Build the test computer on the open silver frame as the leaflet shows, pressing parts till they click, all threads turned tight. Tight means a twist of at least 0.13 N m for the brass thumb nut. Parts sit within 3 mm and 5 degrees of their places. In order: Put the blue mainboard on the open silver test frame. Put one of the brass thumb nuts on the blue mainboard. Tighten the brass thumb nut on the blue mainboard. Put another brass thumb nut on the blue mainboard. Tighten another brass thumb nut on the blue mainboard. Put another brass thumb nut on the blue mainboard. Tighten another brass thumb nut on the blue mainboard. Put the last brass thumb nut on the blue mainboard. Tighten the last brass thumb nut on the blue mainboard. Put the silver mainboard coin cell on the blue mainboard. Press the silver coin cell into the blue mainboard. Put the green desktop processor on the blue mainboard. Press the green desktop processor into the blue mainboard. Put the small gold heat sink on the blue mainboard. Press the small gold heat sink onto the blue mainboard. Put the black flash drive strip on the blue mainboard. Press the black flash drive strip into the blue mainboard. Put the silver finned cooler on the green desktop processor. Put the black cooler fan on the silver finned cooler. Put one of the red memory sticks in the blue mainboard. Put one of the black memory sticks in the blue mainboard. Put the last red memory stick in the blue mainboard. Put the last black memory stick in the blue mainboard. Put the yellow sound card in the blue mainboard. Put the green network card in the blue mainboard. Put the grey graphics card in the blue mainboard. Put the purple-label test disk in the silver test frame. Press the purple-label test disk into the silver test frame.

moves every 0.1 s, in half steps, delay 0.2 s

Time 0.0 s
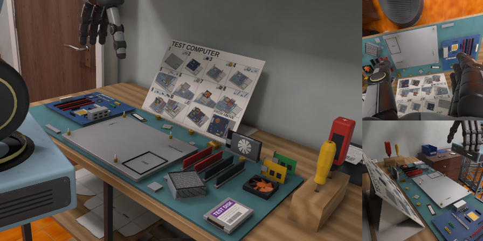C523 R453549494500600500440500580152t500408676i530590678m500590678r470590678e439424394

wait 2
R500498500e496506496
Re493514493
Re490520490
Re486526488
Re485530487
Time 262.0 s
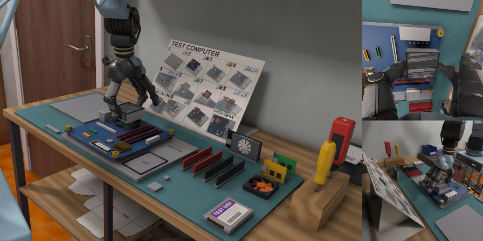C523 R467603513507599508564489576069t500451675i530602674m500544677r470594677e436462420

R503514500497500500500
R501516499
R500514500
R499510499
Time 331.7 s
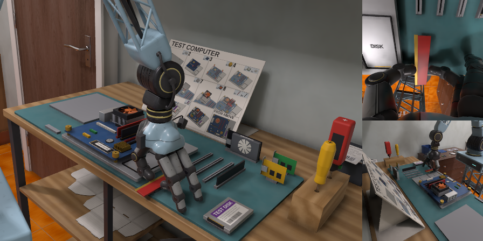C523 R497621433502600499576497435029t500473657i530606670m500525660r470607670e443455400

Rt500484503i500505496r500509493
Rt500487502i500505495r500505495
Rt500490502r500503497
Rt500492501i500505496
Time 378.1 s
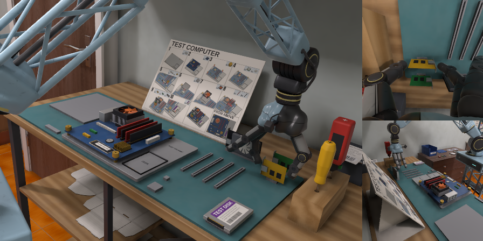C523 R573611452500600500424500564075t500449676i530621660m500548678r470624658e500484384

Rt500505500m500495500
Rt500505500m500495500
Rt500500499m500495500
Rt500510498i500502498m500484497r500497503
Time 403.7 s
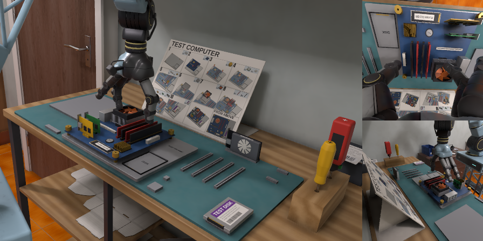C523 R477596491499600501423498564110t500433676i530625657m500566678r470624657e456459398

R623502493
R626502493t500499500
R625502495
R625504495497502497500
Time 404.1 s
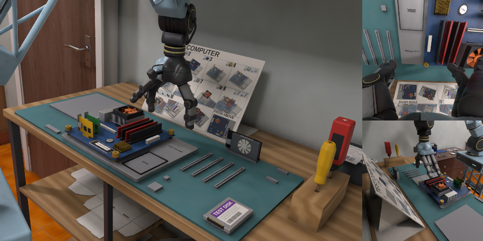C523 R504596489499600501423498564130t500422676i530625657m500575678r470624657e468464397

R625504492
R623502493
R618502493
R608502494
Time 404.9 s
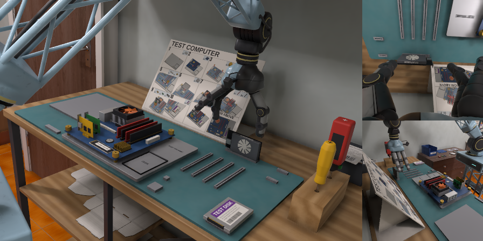C523 R553597487499600500423499564129t500422676i530625657m500575678r470624657e491481399

R513500499
hold
hold
hold
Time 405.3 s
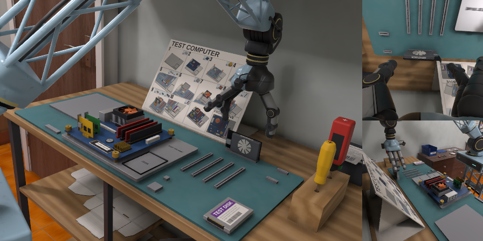C523 R558597487500600500423500564129t500422676i530625657m500575678r470624657e495484400

R499508499
R500518500499500501500
R500526500
R499532501497500500500
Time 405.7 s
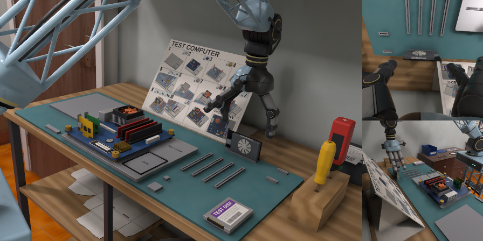C523 R558598486500600500423500564129t500422676i530625657m500575678r470624657e495484400

R497532500
R499532501
R501526499e514512498
R501516499e510510496
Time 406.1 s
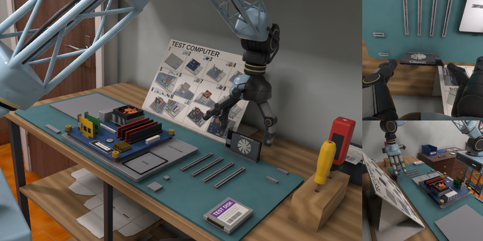C523 R558605487499600498423501564129t500422676i530625657m500575678r470624657e496487402

R501506499e504504499
hold
hold
R500500500
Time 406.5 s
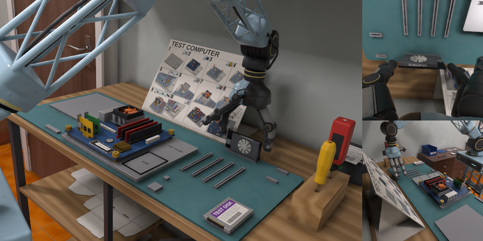C523 R558608486500600498423501564129t500422676i530625657m500575678r470624657e498489402

Rt500502500m500499500
Rt500506500m500496500
hold
Rm500496500
Rm500496500
Rm500496500
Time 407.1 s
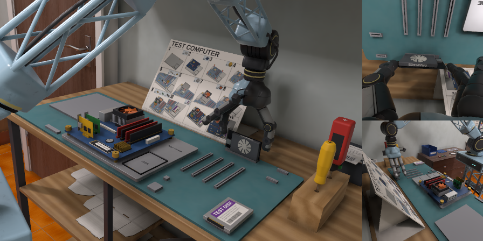C523 R558608486500600498423501564123t500426676i530625657m500572678r470624657e498489402

Rt500502500m500496500
Rt500503500m500496500
Rt500499500m500496500
Rt500499500m500499500
Rt500512501i500496503m500481501r500498502
Rt500526500i500493506m500463498r500495504
Rt500535499i500493506m500450493r500493506
Rt500533499i500492506r500492506
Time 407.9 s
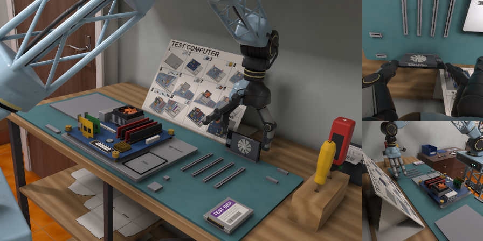C523 R558608486500600498423501564114t500428676i530624657m500566678r470624657e498489402

Rt500534498i500492506m500449492r500492506
Ri500492506r500492506
Ri500492505r500492505
R500498500i500492505m500448492r500492505
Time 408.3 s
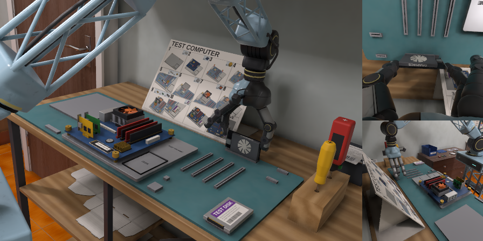C523 R558608486500600498423501564110t500431676i530615665m500565678r470615664e498489402

R500486500i500492505r500492505
R497472500i500492505r500492504
R489458503i500492504r500492504
R474456502i500495502r500493504
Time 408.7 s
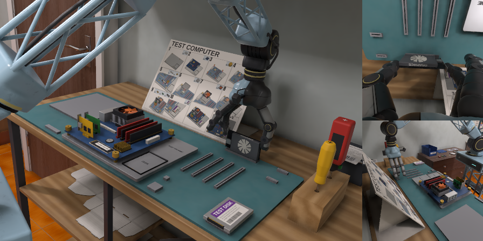C523 R558607486499600498423501564110t500431676i530605671m500565678r470606670e498488402

R446462507i500497501
R416468511i500496501r500495503
R392472514
R382474515
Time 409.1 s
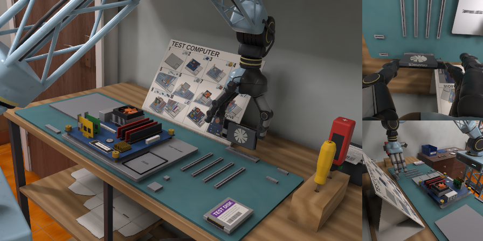C523 R552599487500600499423501564110t500432676i530598675m500565678r470598675e493483400

R379474515501500501500
R378472517
R377472515
R377472515
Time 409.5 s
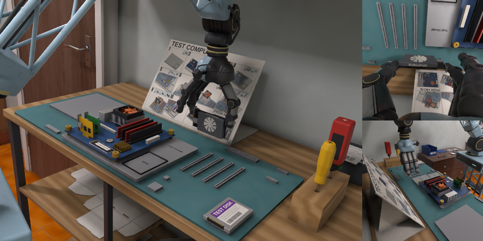C523 R528594491500600499423501564110t500431676i530594676m500565678r470595676e480472400

R379474515
R379474515
R378474517
R378474517
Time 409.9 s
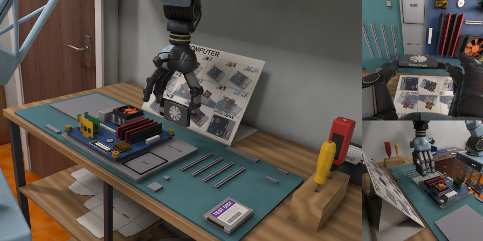C523 R501588494500600499424501564110t500431676i530594676m500565678r470594676e466463399

R378474517
R382474515501500501500
R394480513
R409492509
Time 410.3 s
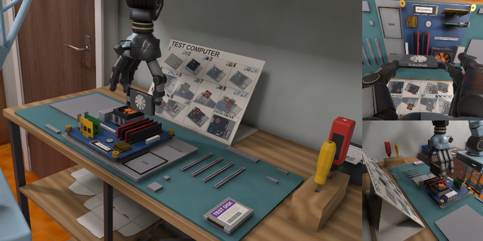C523 R475583498500600499424501565110t500431676i530594676m500565678r470594676e453458399

R432518510
R450542509
R470558503
R486560502
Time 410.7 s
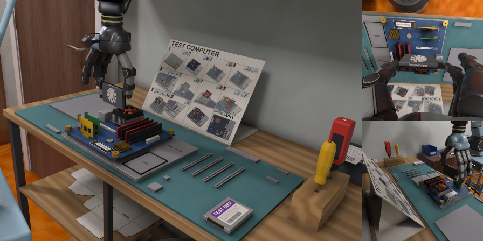C523 R455582500500600500424500565110t500431676i530594676m500565678r470594676e446456400

R494548500
R500528500
R500510497
hold
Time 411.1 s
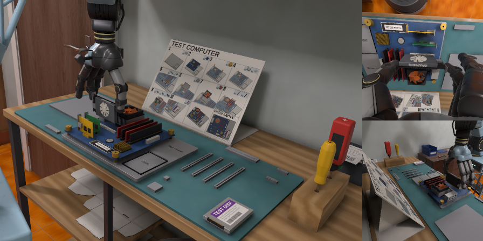C523 R450594501500600500424500565110t500431676i530594676m500565678r470594676e449459406

R500498500
hold
R500500500
R501506501
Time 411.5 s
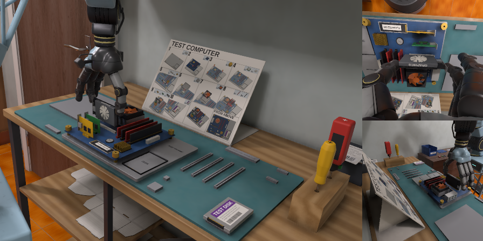C523 R450596501500600500424500565110t500431676i530594676m500565678r470594676e449459406

R501512501499500499500
R501520501
R500524500
R500520500
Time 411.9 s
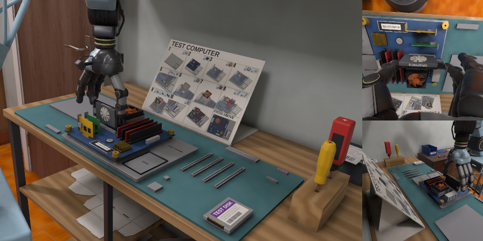C523 R451598501500600499424501565110t500431676i530594676m500565678r470594676e450460408

R500512500
hold
hold
hold
